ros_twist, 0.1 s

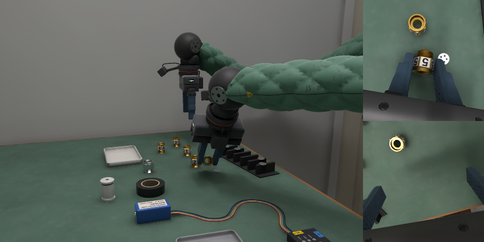R 908 -243 924, 0 0 -100, 0 -100 0, 110. L 905 38 859, 12 -47 -88, -99 -1 -13, 27. Camera 1060 748 1113, -12 -97 -21, -99 13 -1

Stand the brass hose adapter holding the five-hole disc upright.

right_twist: {linear: {x: -0.004, y: -0.005, z: 0.003}, angular: {x: 0.00, y: 0.00, z: 0.00}}
right_gripper: {position: 0.110}
left_twist: {linear: {x: 0.019, y: 0.004, z: -0.003}, angular: {x: 0.59, y: -0.22, z: -0.31}}
left_gripper: {position: 0.025}
